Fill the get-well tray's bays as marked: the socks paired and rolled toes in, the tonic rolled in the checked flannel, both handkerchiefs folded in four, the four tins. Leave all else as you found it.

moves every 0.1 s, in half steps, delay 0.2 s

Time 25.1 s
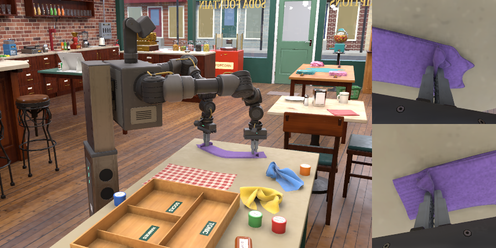C516 R587667692500600500400500503004e559569644 L528667725499600500444500583004e502563769

hold
R507500499500500500510 L497502505500500500510
R512500499500500500522 L493502510500500500522
R515502500 L490500513
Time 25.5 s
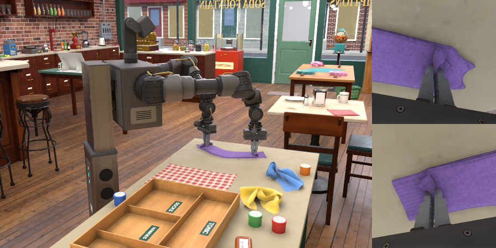C516 R587667692501600500400501503004e559569644 L528667725499600500444500583004e502563769

R513502500500500500528 L490500511500500500525
R515500500 L492500512
R514500498500500500513 L492500512500498500513
R514500498 L492500512
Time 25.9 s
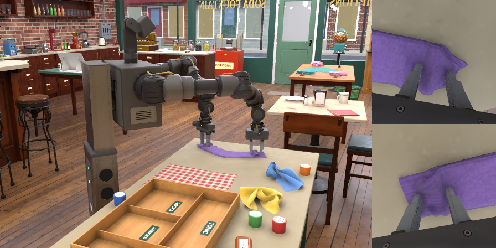C516 R590667692500600500400500503039e558570646 L526667728500600500444500583039e501563771

R513500500 L492500512500500500500
R508498502
R504494502 L498494504
R500484500 L500482500
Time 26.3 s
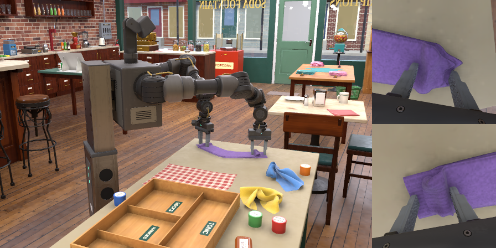C516 R593667692500600500400500503052e558571647 L524667730500600500443500582052e500563774

R500470500e502472496 L500470500
R500454500 L498456499
R500444500 L498446499
R498440499 L500440500
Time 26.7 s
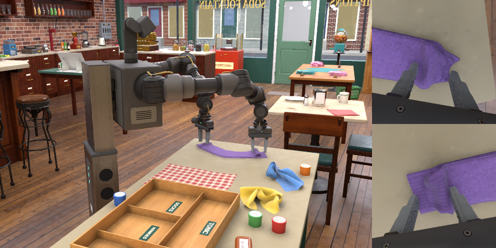C516 R593661692501600500400501503052e558566647 L524661730500600500443500582052e499558775

R499442497 L500442500
R501452498 L501454498
R500468500 L500468500
R499486502 L500484500
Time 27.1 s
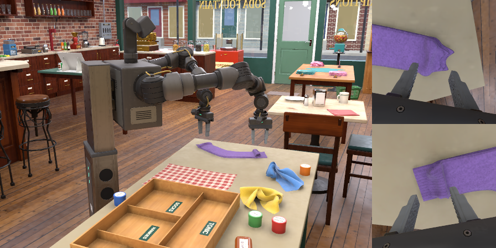C516 R593650691501600500400501503052e558558644 L524650730500600500443500582052e497550776

hold
hold
hold
R491496496500492500500 L492494507
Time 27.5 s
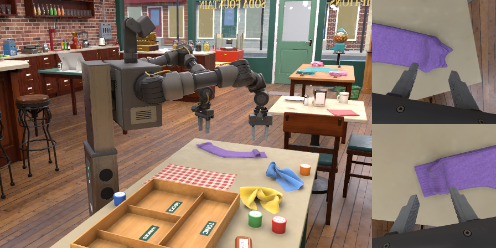C516 R593648692501600500400501503052e558557645 L524648730500600500443500582052e497548776

R483494494500482500500 L483486517500502500503
R474490490500474500500 L477476527
R466488488500468500497 L470472532500504500504e472468531
R464486488500466500500 L467470538500504500500
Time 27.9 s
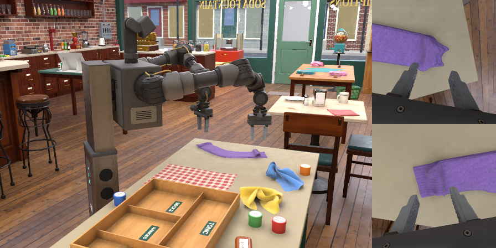C516 R590647691501600500400501492052e558555642 L522645733500600500444500583055e494546779

R464486488500464500500e500470476 L465470537500504500500
R462488487499464502500 L464472539
R462490487499464502500 L466474539500504500503
R462492487499464502500 L465474541
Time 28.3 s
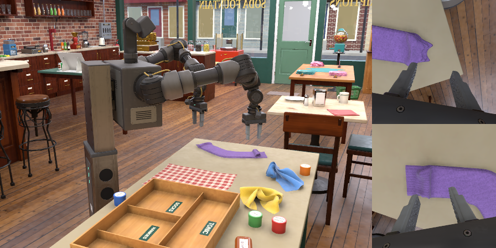C516 R582644688501600500406501467049e559549636 L515639741500600500446500584056e487540787

R462492487500464500497 L463474540499504502500
R460492486500464500500 L463478540501504503500
R460494486500464500500 L462480544502504501500
R460494486500466500500 L461482546500504500500
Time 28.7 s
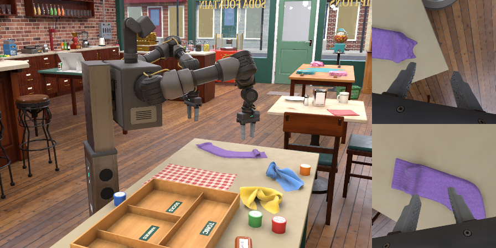C516 R574643685500600500417500444046e559546632 L507634749500600500449500586059e479536795

R460498486499466502500 L461484546500504500500
R460498486499464502500e496482489 L461486546
R462500487500466500497 L462488544500504500500e448476526
R468500489500472500500 L468490536e459430488
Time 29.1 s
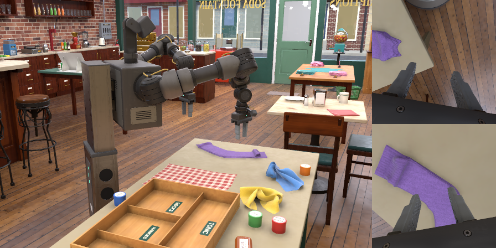C516 R567642683500600500432500427046e559544629 L500631758500600500451500587059e471535802

R476500491500478500500 L478496518501502503500e488380431
R480500491500480500500 L488494512502500501500e504374402
R483500490502484501500 Le503426433
R489500495499490502500
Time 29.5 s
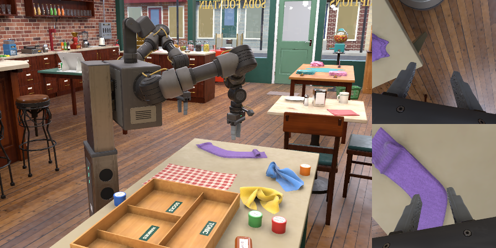C516 R561642681501600500447500415043e558541628 L494630764499600500452500588059e463521799

L498502504
L499500506
hold
hold
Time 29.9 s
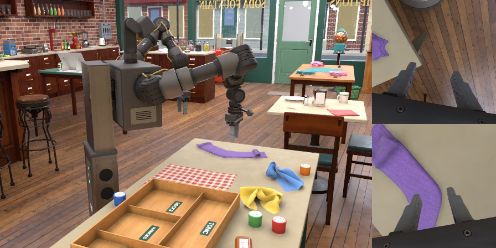C516 R559642680500600500453500412043e558540628 L494629765500600500452500588059e464512791

hold
hold
R498500499 L500500500
hold
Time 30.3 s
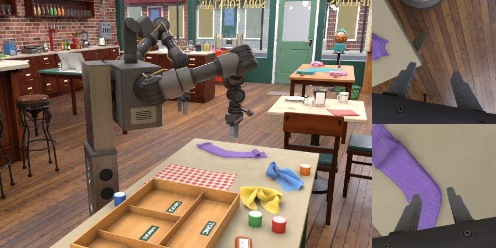C516 R559642680500600500452500412043e558540628 L494629764500600500452499588059e463512791

hold
hold
B500500503
B500500513
